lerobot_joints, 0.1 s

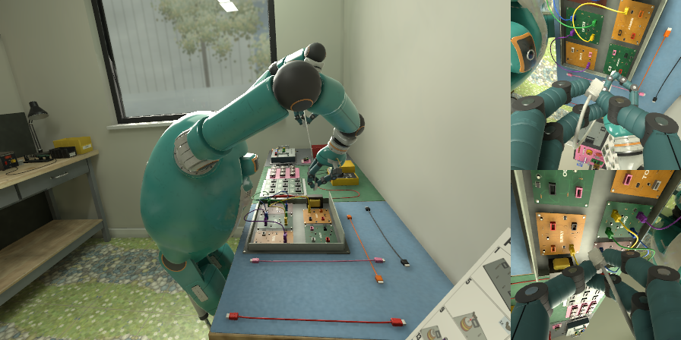R joints 132 59 -112 106 -31 60 33, 385 -49 183, -37 38 -85, -92 -27 28, 0, tips 0 -8 144, 12 14 147, -12 -4 141. L joints 146 66 -92 104 -35 82 74, 361 56 376, -18 -30 -94, 97 10 -22, 0, tips 0 8 143, 12 -14 147, -12 6 142. Torso joints 438. Base. Camera 305 -937 501, -13 95 -28, 99 11 -8
{"right_j1.pos": 132.0, "right_j2.pos": 58.8, "right_j3.pos": -112.4, "right_j4.pos": 106.0, "right_j5.pos": -30.9, "right_j6.pos": 59.7, "right_j7.pos": 33.3, "right_grip.pos": 0, "right_thumb_x.pos": 0.0, "right_thumb_y.pos": -7.6, "right_thumb_z.pos": 143.8, "right_index_x.pos": 11.5, "right_index_y.pos": 14.3, "right_index_z.pos": 147.4, "right_middle_x.pos": -11.5, "right_middle_y.pos": -4.1, "right_middle_z.pos": 141.3, "left_j1.pos": 145.8, "left_j2.pos": 66.4, "left_j3.pos": -91.9, "left_j4.pos": 104.1, "left_j5.pos": -34.9, "left_j6.pos": 81.9, "left_j7.pos": 74.0, "left_grip.pos": 0, "left_thumb_x.pos": 0.0, "left_thumb_y.pos": 8.3, "left_thumb_z.pos": 143.3, "left_index_x.pos": 11.5, "left_index_y.pos": -13.7, "left_index_z.pos": 147.1, "left_middle_x.pos": -11.5, "left_middle_y.pos": 5.6, "left_middle_z.pos": 142.1, "t1.pos": 437.8, "forward.pos": 0.0, "left.pos": 0.0, "turn_left.pos": 0.0}

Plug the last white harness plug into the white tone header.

{"right_j1.pos": 131.9, "right_j2.pos": 56.3, "right_j3.pos": -112.6, "right_j4.pos": 103.9, "right_j5.pos": -34.1, "right_j6.pos": 67.4, "right_j7.pos": 24.8, "right_grip.pos": 0, "right_thumb_x.pos": 0.0, "right_thumb_y.pos": 21.0, "right_thumb_z.pos": 125.1, "right_index_x.pos": 11.5, "right_index_y.pos": -15.9, "right_index_z.pos": 132.2, "right_middle_x.pos": -11.5, "right_middle_y.pos": -16.1, "right_middle_z.pos": 133.4, "left_j1.pos": 142.3, "left_j2.pos": 69.1, "left_j3.pos": -91.4, "left_j4.pos": 113.2, "left_j5.pos": -38.3, "left_j6.pos": 77.5, "left_j7.pos": 61.2, "left_grip.pos": 0, "left_thumb_x.pos": 0.0, "left_thumb_y.pos": -19.7, "left_thumb_z.pos": 125.1, "left_index_x.pos": 11.5, "left_index_y.pos": 15.5, "left_index_z.pos": 132.1, "left_middle_x.pos": -11.5, "left_middle_y.pos": 21.3, "left_middle_z.pos": 131.8, "t1.pos": 436.4, "forward.pos": 0.2, "left.pos": -0.1, "turn_left.pos": 0.0}
